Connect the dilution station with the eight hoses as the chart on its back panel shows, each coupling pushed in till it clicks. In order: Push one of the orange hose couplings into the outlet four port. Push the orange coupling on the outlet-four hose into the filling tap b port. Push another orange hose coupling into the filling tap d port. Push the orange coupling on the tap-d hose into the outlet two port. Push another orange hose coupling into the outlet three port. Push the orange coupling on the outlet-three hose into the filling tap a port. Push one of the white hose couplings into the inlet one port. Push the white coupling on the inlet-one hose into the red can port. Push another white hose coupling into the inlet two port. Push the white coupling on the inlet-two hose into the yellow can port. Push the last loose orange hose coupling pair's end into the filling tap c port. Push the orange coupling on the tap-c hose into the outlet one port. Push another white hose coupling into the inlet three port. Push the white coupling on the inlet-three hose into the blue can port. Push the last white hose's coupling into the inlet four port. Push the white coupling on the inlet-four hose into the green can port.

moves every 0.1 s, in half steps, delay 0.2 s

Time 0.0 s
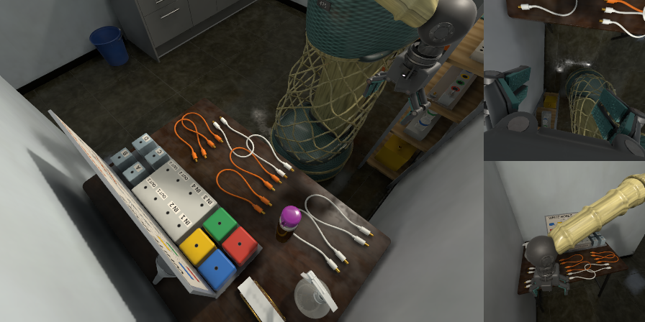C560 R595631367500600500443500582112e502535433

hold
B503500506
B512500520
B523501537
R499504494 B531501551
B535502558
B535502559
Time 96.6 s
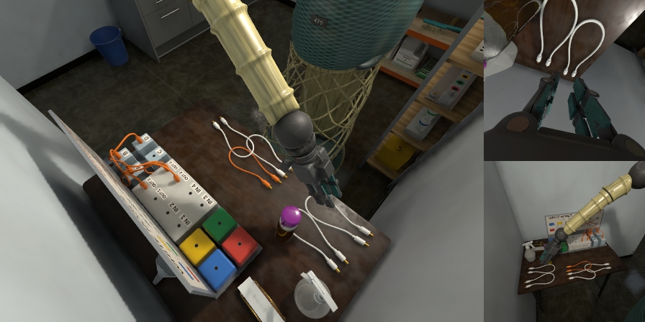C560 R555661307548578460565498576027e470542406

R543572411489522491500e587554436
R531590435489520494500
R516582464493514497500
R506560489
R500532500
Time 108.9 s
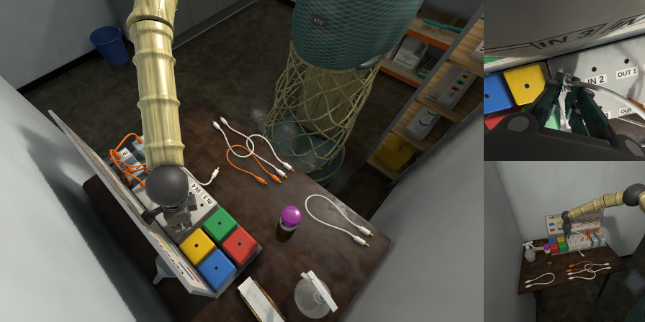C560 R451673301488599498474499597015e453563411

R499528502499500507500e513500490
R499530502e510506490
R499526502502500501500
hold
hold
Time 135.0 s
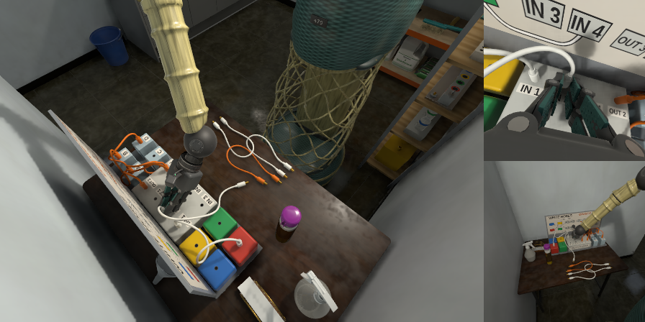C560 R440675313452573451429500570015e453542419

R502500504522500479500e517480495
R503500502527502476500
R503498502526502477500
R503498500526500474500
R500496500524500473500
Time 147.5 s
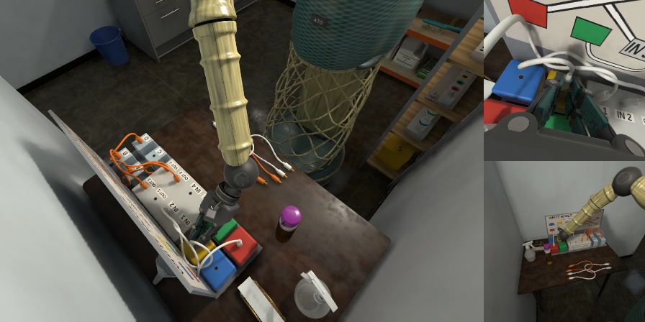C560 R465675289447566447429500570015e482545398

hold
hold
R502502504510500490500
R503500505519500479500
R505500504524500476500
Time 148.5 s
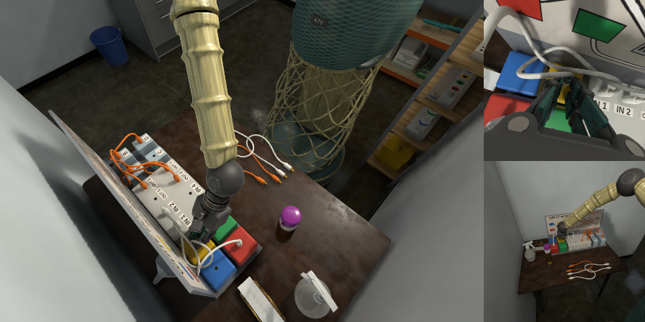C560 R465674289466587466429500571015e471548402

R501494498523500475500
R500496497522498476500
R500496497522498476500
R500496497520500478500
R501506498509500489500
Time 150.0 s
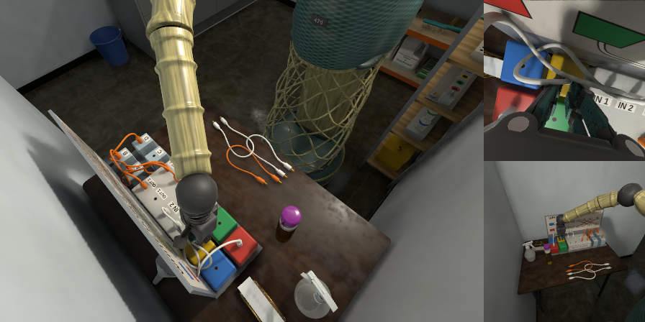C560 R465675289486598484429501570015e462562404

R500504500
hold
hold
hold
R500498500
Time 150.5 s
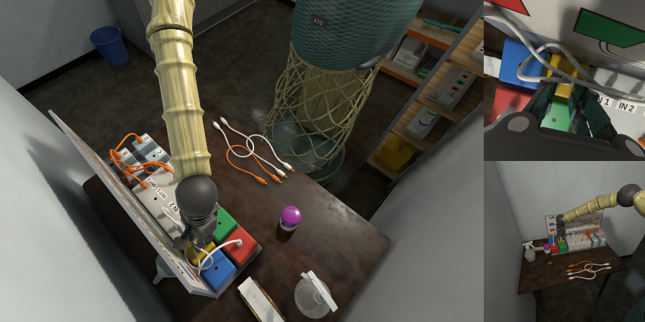C560 R465675289486598485429501570027e462563404

hold
hold
R510500510
R518498519
R522494523
R521486522
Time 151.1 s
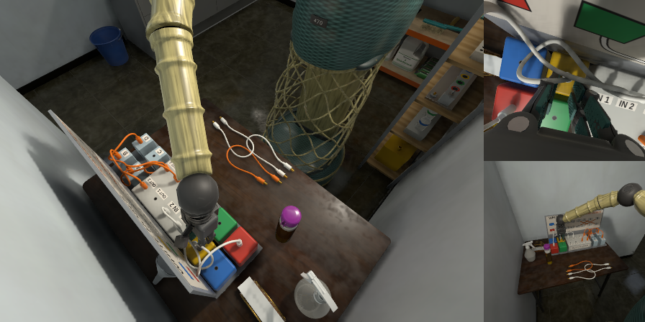C560 R467675291486598485429501570027e461561405

R514466514
R507442508
R503410505e498444522
R508388509501502498500e502430527
R518392522506514492500e499438527
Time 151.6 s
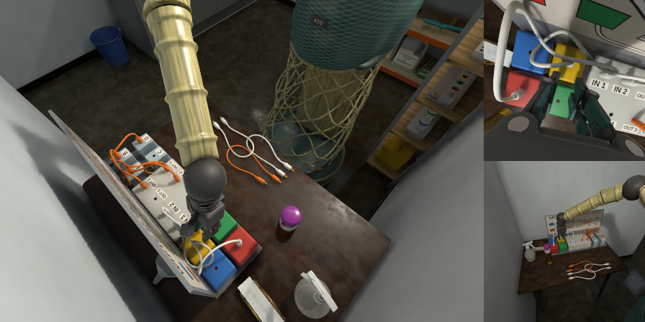C560 R470663295486598485429501570027e460550409

R529414541515528484500e494456526
R538458561519540477500e487472526
R547500576520546472500e477488525
R547524579518550468500e465502528
R547534573516552467500
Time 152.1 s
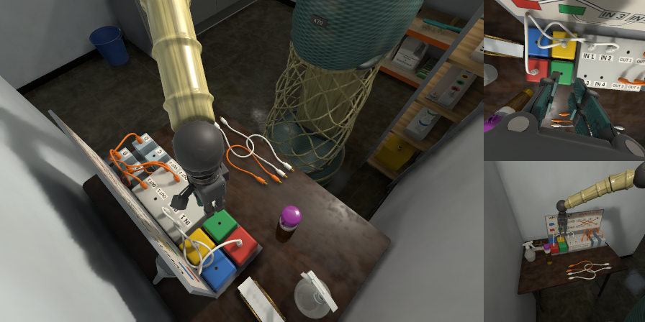C560 R478645308499600498451501587027e458538417

R542542569513552464500
R542544567509552463500
R538544564504552463500
R540544562503552461500e433536559
R540546562498552460500e429538569
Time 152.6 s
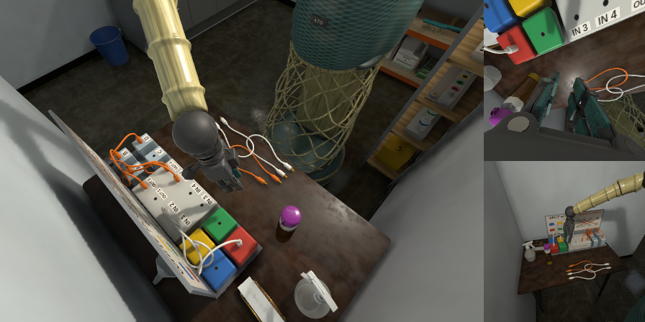C560 R490655326530595500497501600027e443543429

R541548564494552462500e417564582
R540554565492550465500
R537560566488548467500
R537572560487546469500
R534580553486542473500
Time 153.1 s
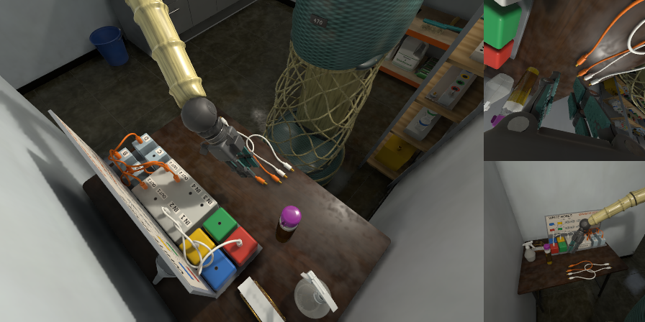C560 R500669343553581474543501590027e425556448

R519574533491528483500
R507558513
R503536502498502499500
hold
hold
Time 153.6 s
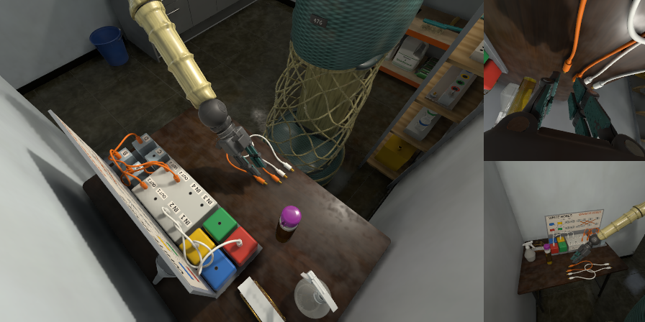C560 R505685350556571458560500580027e419570453

hold
hold
hold
hold
R513518487
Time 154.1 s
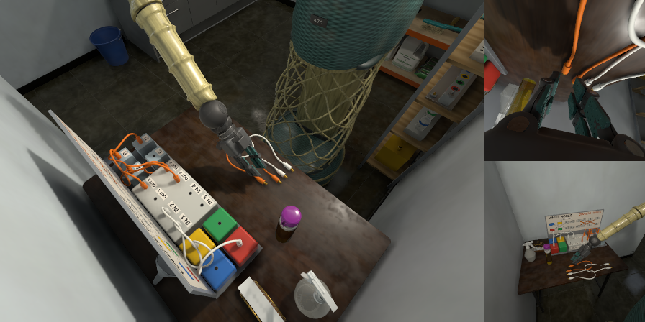C560 R505685350556571457560500580027e419570453

R523538475500498500500e513534464
R522546479e513540464
R510538490e508530478
R504524498e504520488
R502516501e501512496
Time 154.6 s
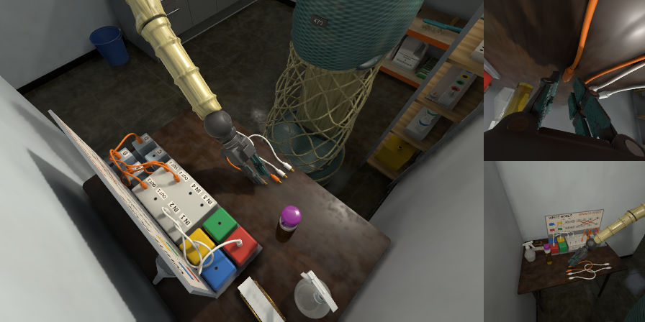C560 R509693346557571458560500580027e422577447

R500510500e500508500
R500504500e501504498
R500504500500500500490e500504500
R500504500500500500490e500502500
R502504501500500500490e500502500
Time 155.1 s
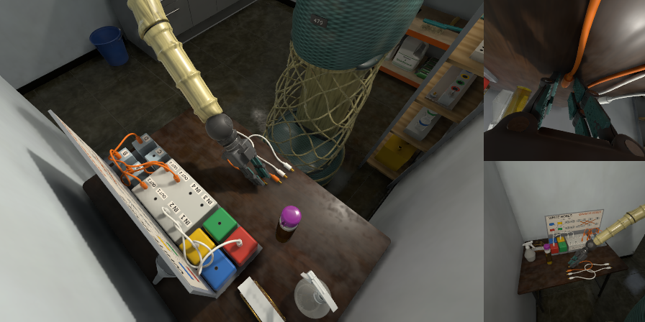C560 R509695346557571458560500580024e422578446

R502504501500500500492e500502500
R502504501501500498492e500504500
R500504500501500498492
R500504500500500500493
hold
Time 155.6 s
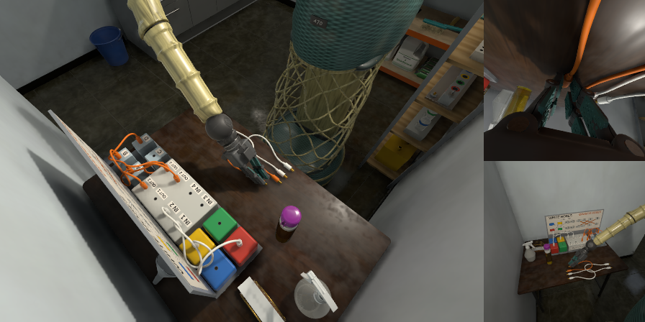C560 R509695346557570458560500580015e421579447

hold
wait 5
R500476503502498501500
R498446506503496502500
R485414519507490508500e506404515
R474398538510486513500e506382531
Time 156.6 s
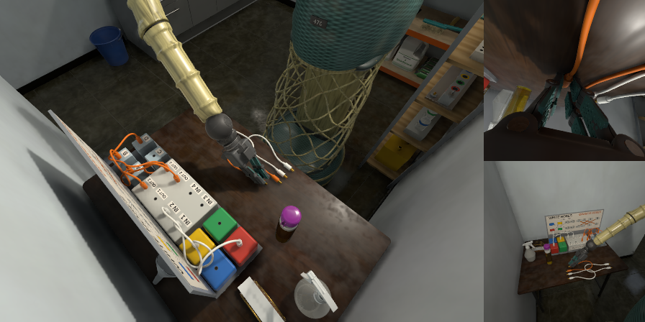C560 R509692347557571458559500581015e422573448

R461396556512482517500e504382549
R453406568512480520500e504392562
R450408572512478520500e507398567
R451410574514476521500e513404564
R451408571511474524500e518404563
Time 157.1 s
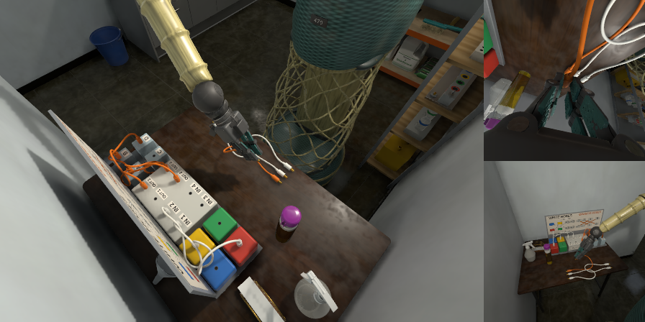C560 R499666360551581472547501588015e423543461

R451410571512472527500e524408563
R450412572512472527500e530410565
R448412571510472529500
R449410570509472530500
R449412570508472532500
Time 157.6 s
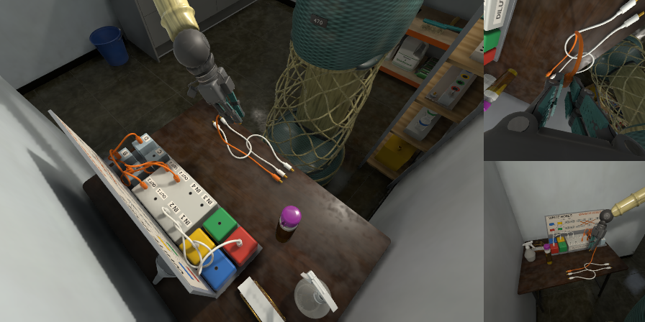C560 R485642380535593490525501597015e429519481

R451412571507470533500e541426574
R449410570504470534500e544430579
R451410568504470534500
R449416567501470534500
R440434552498468537500
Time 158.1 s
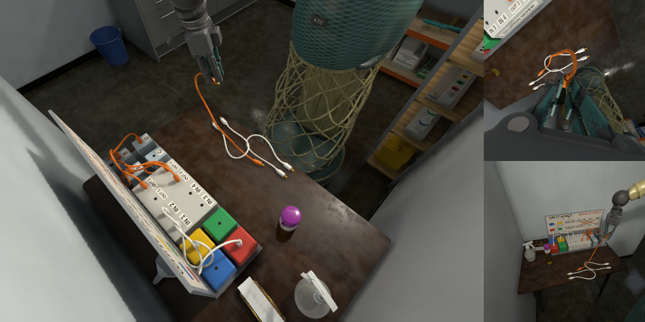C560 R472618399508600499498501600015e439501503

R432458530496466540500
R430506488493466538500
R430552449490468535500
R431578429489470532500
R435582428488472531500
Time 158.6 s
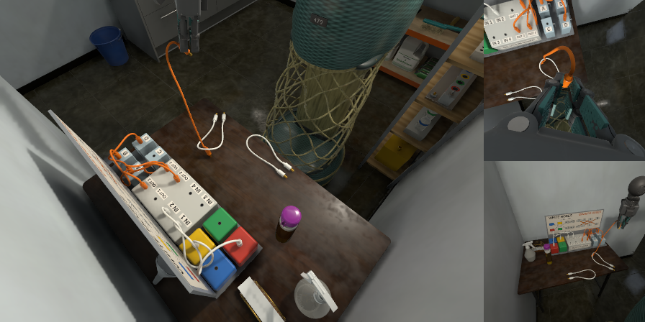C560 R455609405476597491468501595015e443497510

R437580429485474529500
R438578430483474525500
R437582429484474523500
R435584428485476522500
R437586429484478520500e448582446
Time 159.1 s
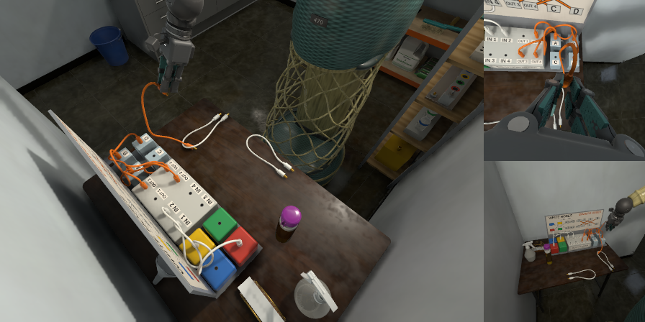C560 R437631386457586473446500584015e438505488

R442588435483478517500e441598458
R456602452485480516500e438612468
R474610469486484514500e440620472
R487594484490490510500
R497564495495494503500
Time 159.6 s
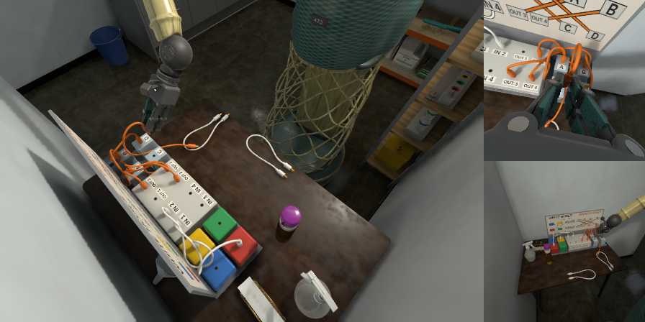C560 R422656369451574454432500573015e424531476

R503532500
hold
hold
hold
hold
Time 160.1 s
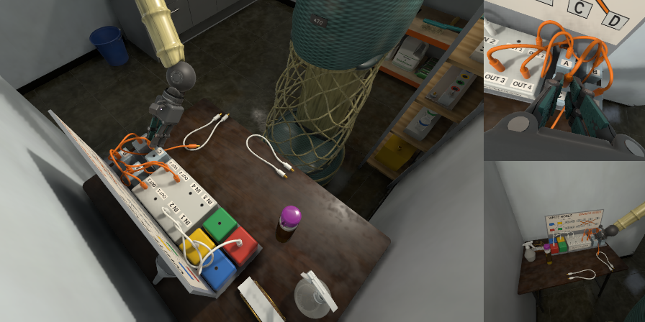C560 R421668368450571450429500570015e420539474

hold
hold
hold
hold
hold
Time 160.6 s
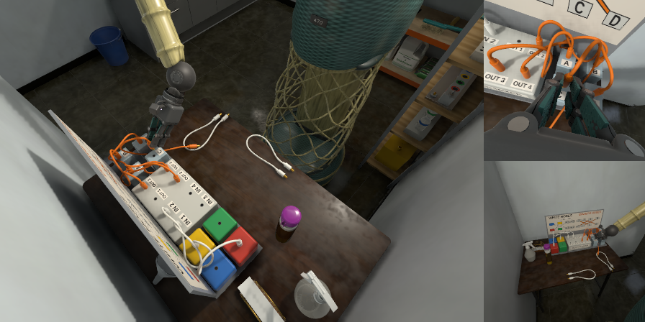C560 R421668368450571450429500570015e420539474

hold
hold
hold
hold
hold
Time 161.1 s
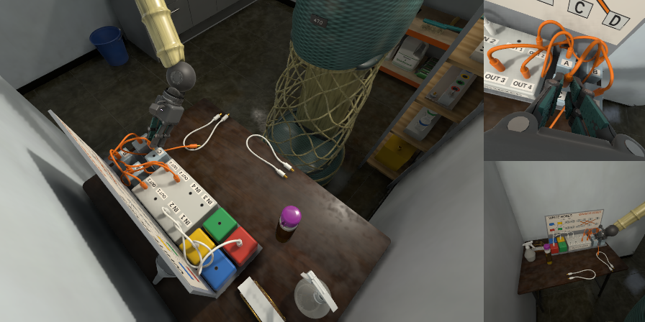C560 R421668368450571450429500570015e420539474

hold
hold
hold
R500512497505500497500
R498522493511500493500
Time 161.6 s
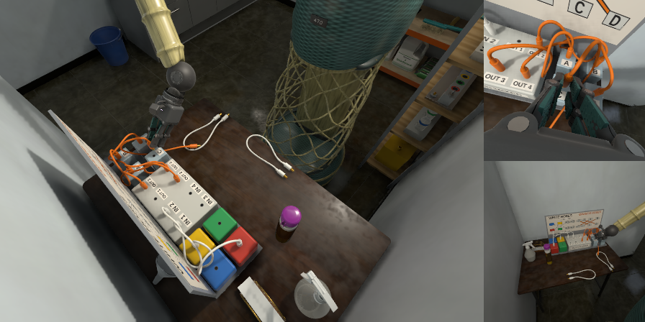C560 R421668368450571450429500570015e420539474

R495522491
R493514492
R497508498
hold
hold
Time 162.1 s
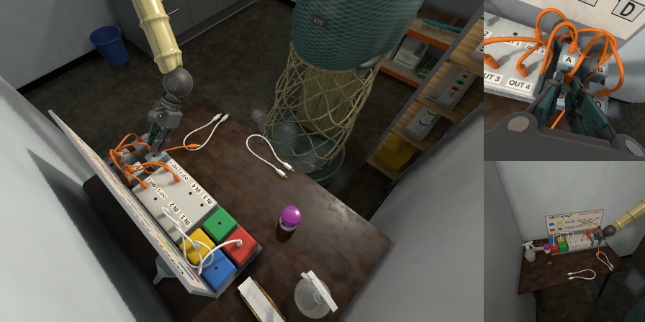C560 R420673366453575453429499570015e422539469

hold
R500500497
R497504495
R495508493
R495510493
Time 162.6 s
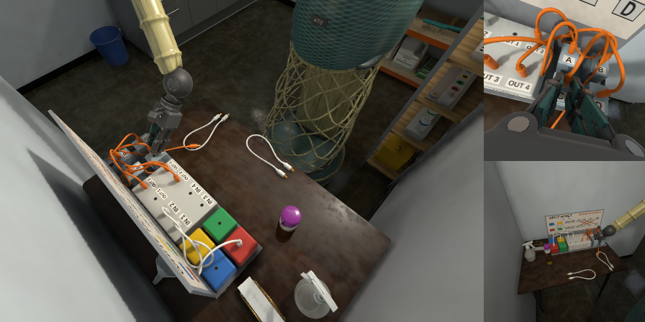C560 R419673366453575453429499570015e422539469

R498508496
R500506500e497508500
R502506501e497506500
Re498504499
hold
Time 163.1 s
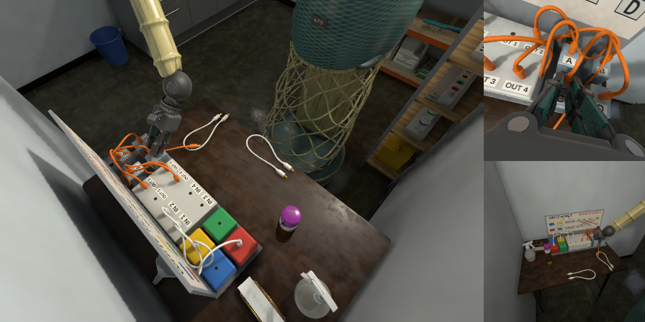C560 R419675365453574453429499570015e421541468

hold
R502500501512500492500e517476485
R505500504522500479500
R506500505526502474500
R505498504526502477500e557436445
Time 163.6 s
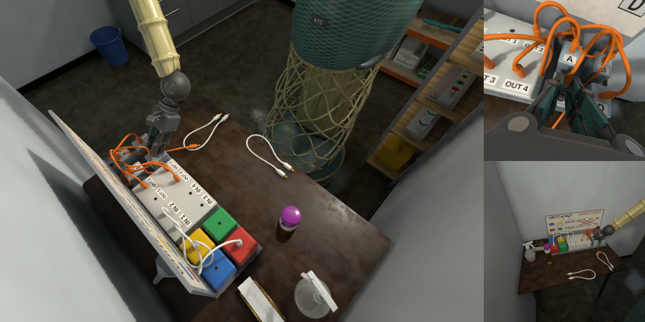C560 R419675365458581458429499570015e425536465

R500494500525502479500e542460457
R498492499522502479500e514486486
R498492499522502479500e489512507
R498492499523500478500e475528518
R498492499522500476500e470538522
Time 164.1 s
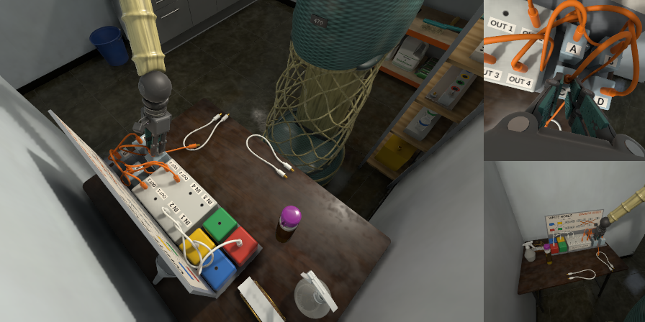C560 R419674365476595479429498571015e431529458

R498492499522500476500
R500500500513500487500
R502510501500500500500
R500518503494500508500
R500524503494500508500
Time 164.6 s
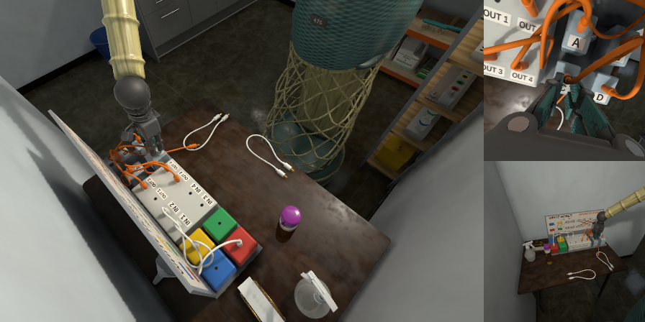C560 R419673365490599491429499570015e426536461

R498526503495500503500
R498526503496500502500
hold
R499524502
R499524502
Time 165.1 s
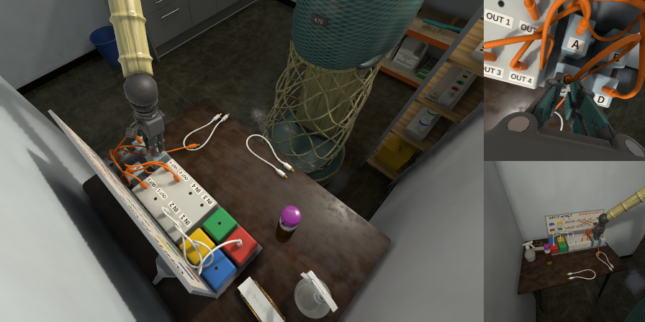C560 R419674365484598484429500570015e428534460

hold
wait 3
R500524503
R500526503
R500526503504500498500
R499528504
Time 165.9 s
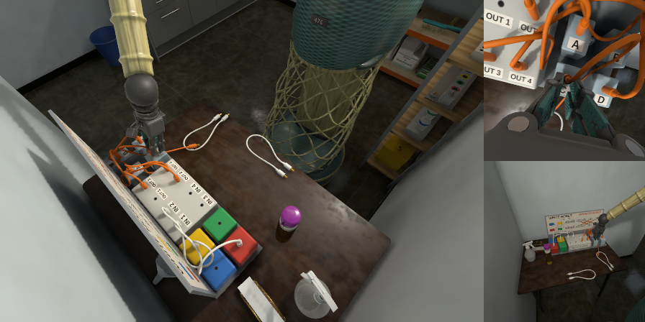C560 R419674365484598485429499570015e428534460

hold
hold
R500510503
R500506503504502498512
R499504502
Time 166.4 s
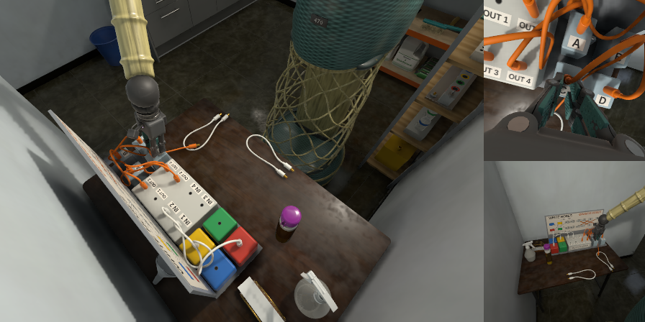C560 R419675365484598485429499570015e428534460

hold
R502498501500500500500
hold
hold
R501500498
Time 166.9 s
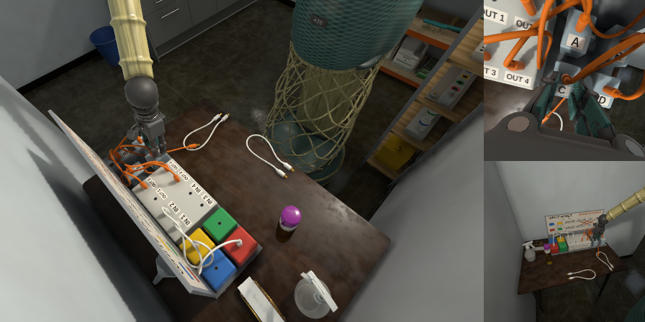C560 R419676366485598486429499571027e428535460

hold
hold
R508500509
R519498518e509482502
R522494523e510476503
R522486520
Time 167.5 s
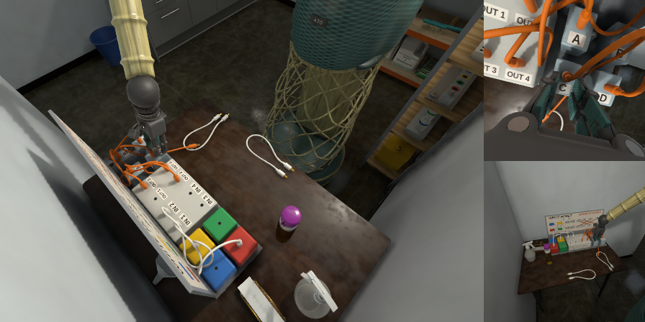C560 R421676368485598486429499571027e428533460

R514468514
R507446508
R506414505
R509396505502500497500e509452553
R511400509508508486500
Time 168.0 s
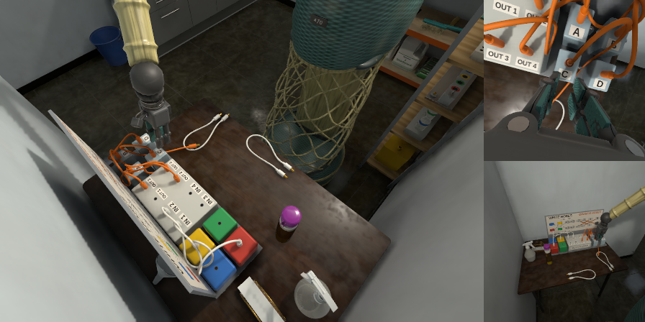C560 R424664371485598486429499571027e430524467

R517426514516514474500
R518484522518520461500
R523538529520524452500
R526566531520528449500
R527572530518530448500e454596507
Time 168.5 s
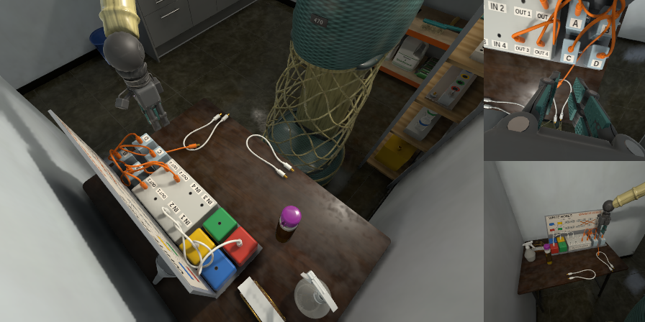C560 R429652376510600499441507580027e424529478

R527572530514530450500
R527574530513530452500
R524584527510528452500
R518590522508526458500
R510578513504518473500
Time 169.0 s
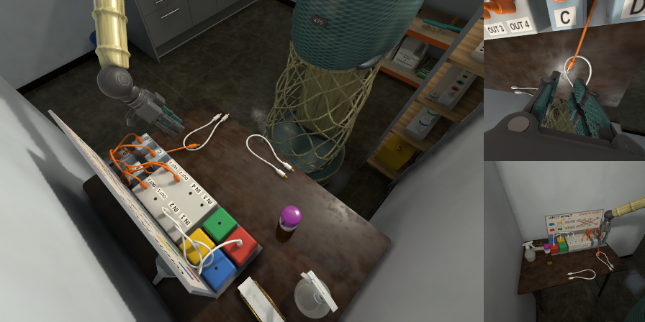C560 R436672384553585503470515594027e413556482

R506558505e486568512
R504530501e491540511
hold
hold
hold
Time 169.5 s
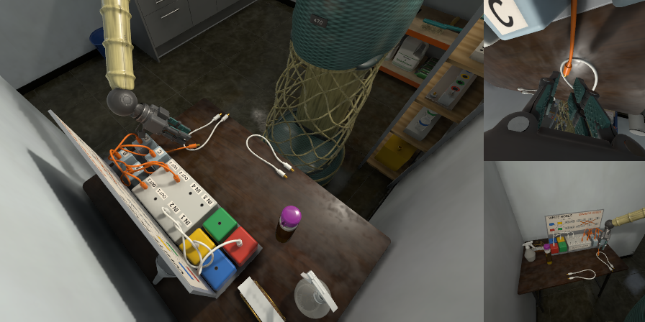C560 R438684386563577500479517596027e409571484

hold
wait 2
R515520497500494500500
R529538495500488500500
R527544496
R514538498
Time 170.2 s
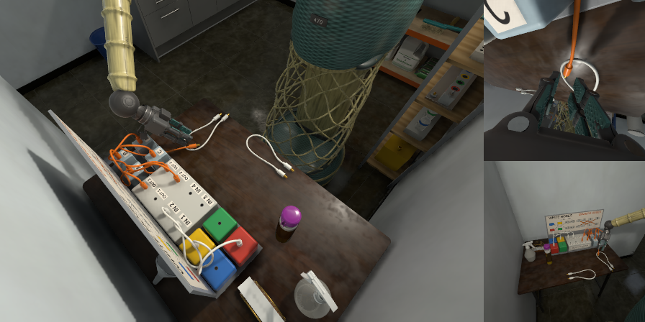C560 R441688385563577503475517595027e409573481

R504526501
R502516501
R501508498
hold
R501502498500500500473
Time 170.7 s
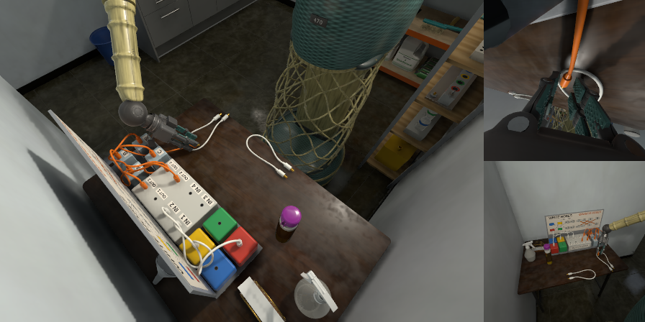C560 R442695385563577503474517595027e409577479

hold
hold
R502502501
hold
hold
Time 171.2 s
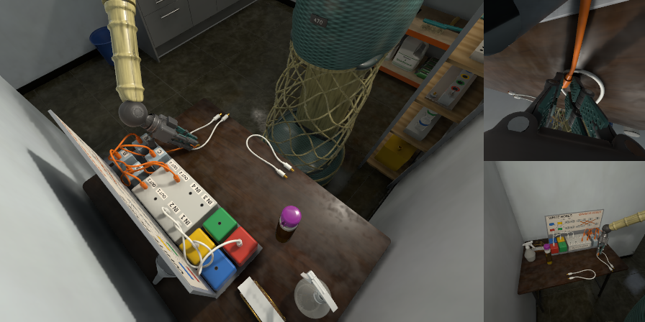C560 R442695385563578503474517595015e409577479

hold
hold
hold
hold
R500476500500498503500e503476500
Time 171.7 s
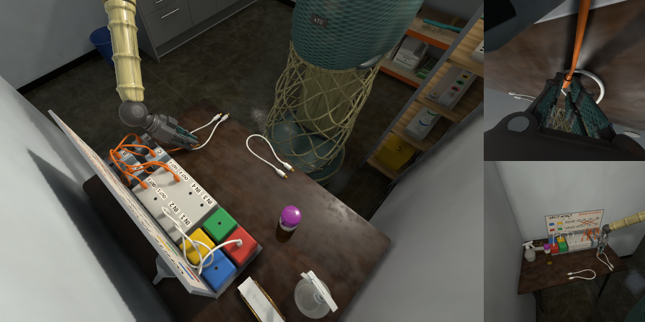C560 R442695385563578503474517595015e409577479

R500446497498496509500e504452508
R498416486494492521500e511418506
R497398475489488532500
R494396459486486543500
R490404451485486547500
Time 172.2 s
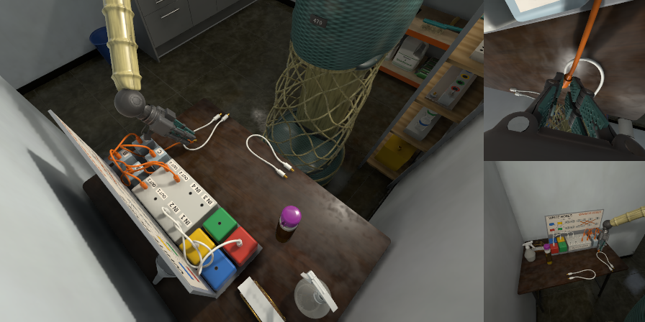C560 R442679382551586502467518593015e411561480

R487410449484486549500e548378472
R487416449480486551500e558378469
R487426443479484552500e566384463
R487442436477486551500e575396445
R484466421474488551500e585410419
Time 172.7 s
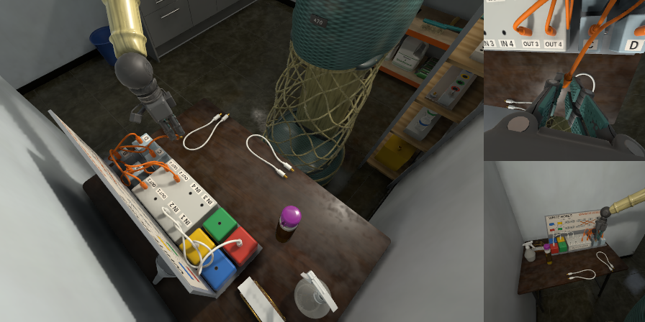C560 R438656368508599490447513584015e425530473

R483488412476488550500e597424398
R483496412477490545500e603440390
R482496417475492541500e601456394
R484498421474492538500e595474397
R484502421477492535500e566502414
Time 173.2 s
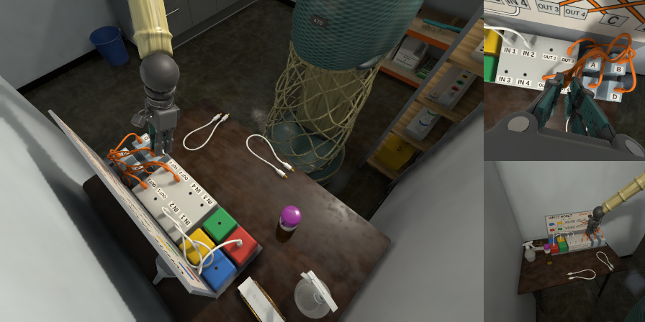C560 R433651346469589468435505576015e449512448

R485508419477492535500e518538440
R487536436477494532500e467576461
R490566458475494531500e448600466
R493576477478496524500e461592466
R499566489487498513500
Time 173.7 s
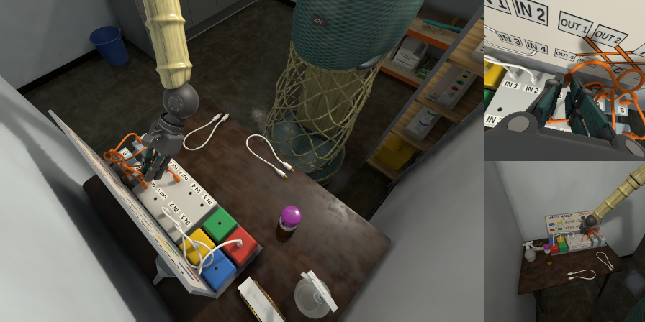C560 R430658328447568449430499571015e452524432

R504544498
R503520502
hold
hold
hold
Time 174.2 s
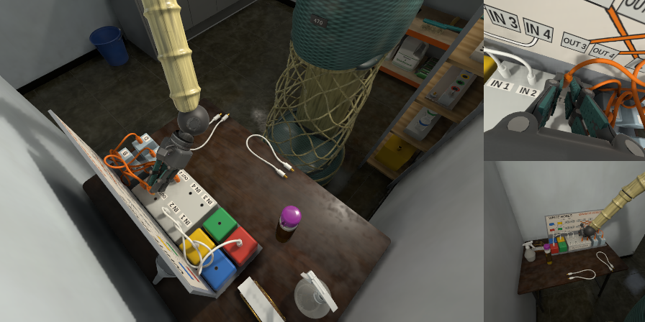C560 R430668327444562444429500571015e449534428

R500500500
hold
hold
R500508500504500498500
R503518500509500495500
R501520498508500493500
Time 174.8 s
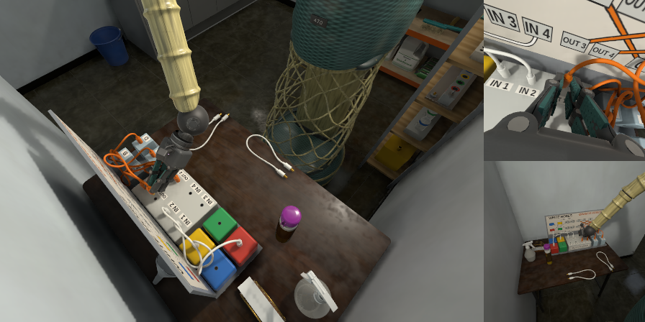C560 R430669327445563445429499571015e450534427

R499518494
R497512495
hold
hold
hold
